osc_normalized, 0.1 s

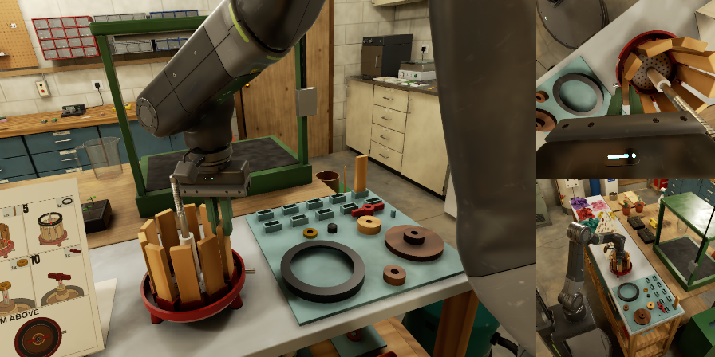R 482 232 165, 0 0 -100, 43 90 0, 11. Base. Camera -14 273 471, 88 -24 -41, -29 -96 -7

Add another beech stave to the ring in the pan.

[-0.003, 0.001, -0.013, 0.000, 0.000, 0.000, 1.00, 0.000, 0.000, 0.000]
